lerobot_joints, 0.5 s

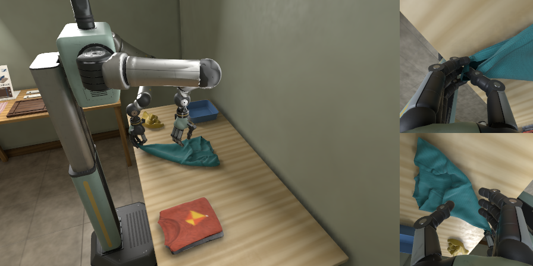R joints 90 20 -119 115 -63 -13 -23, 390 -80 181, 1 0 -100, -91 -42 0, 47, tips 0 -33 145, 23 32 147, 0 31 147, -23 32 147. L joints 56 29 -126 123 -56 -53 -42, 173 138 49, 1 -1 -100, 77 -63 1, 0, tips 0 6 143, 23 -3 144, 0 -12 147, -23 -3 144. Torso joints 924. Base. Camera 131 -1022 897, 28 77 -57, 94 -34 0
{"right_j1.pos": 89.5, "right_j2.pos": 20.2, "right_j3.pos": -119.0, "right_j4.pos": 114.8, "right_j5.pos": -63.3, "right_j6.pos": -12.6, "right_j7.pos": -23.2, "right_grip.pos": 37, "right_thumb_x.pos": 0.0, "right_thumb_y.pos": -33.0, "right_thumb_z.pos": 144.9, "right_index_x.pos": 23.0, "right_index_y.pos": 31.7, "right_index_z.pos": 146.9, "right_middle_x.pos": 0.0, "right_middle_y.pos": 31.5, "right_middle_z.pos": 146.6, "right_ring_x.pos": -23.0, "right_ring_y.pos": 31.7, "right_ring_z.pos": 146.8, "left_j1.pos": 56.2, "left_j2.pos": 29.0, "left_j3.pos": -126.3, "left_j4.pos": 122.7, "left_j5.pos": -56.2, "left_j6.pos": -53.1, "left_j7.pos": -42.3, "left_grip.pos": 0, "left_thumb_x.pos": 0.0, "left_thumb_y.pos": 5.9, "left_thumb_z.pos": 142.6, "left_index_x.pos": 23.0, "left_index_y.pos": -2.6, "left_index_z.pos": 144.1, "left_middle_x.pos": 0.0, "left_middle_y.pos": -11.8, "left_middle_z.pos": 147.4, "left_ring_x.pos": -23.0, "left_ring_y.pos": -2.8, "left_ring_z.pos": 144.2, "t1.pos": 924.3, "forward.pos": 0.0, "left.pos": 0.0, "turn_left.pos": 0.0}

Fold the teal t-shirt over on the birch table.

{"right_j1.pos": 87.9, "right_j2.pos": 10.3, "right_j3.pos": -120.7, "right_j4.pos": 108.0, "right_j5.pos": -60.6, "right_j6.pos": -11.8, "right_j7.pos": -39.1, "right_grip.pos": 37, "right_thumb_x.pos": 0.0, "right_thumb_y.pos": -32.6, "right_thumb_z.pos": 144.9, "right_index_x.pos": 23.0, "right_index_y.pos": 30.7, "right_index_z.pos": 146.9, "right_middle_x.pos": 0.0, "right_middle_y.pos": 31.8, "right_middle_z.pos": 146.5, "right_ring_x.pos": -23.0, "right_ring_y.pos": 31.3, "right_ring_z.pos": 146.8, "left_j1.pos": 56.2, "left_j2.pos": 29.0, "left_j3.pos": -126.4, "left_j4.pos": 122.7, "left_j5.pos": -56.0, "left_j6.pos": -53.1, "left_j7.pos": -42.5, "left_grip.pos": 0, "left_thumb_x.pos": 0.0, "left_thumb_y.pos": -1.0, "left_thumb_z.pos": 139.2, "left_index_x.pos": 23.0, "left_index_y.pos": -2.8, "left_index_z.pos": 144.1, "left_middle_x.pos": 0.0, "left_middle_y.pos": -1.8, "left_middle_z.pos": 143.8, "left_ring_x.pos": -23.0, "left_ring_y.pos": -3.4, "left_ring_z.pos": 144.0, "t1.pos": 924.8, "forward.pos": 0.0, "left.pos": 0.0, "turn_left.pos": 0.0}
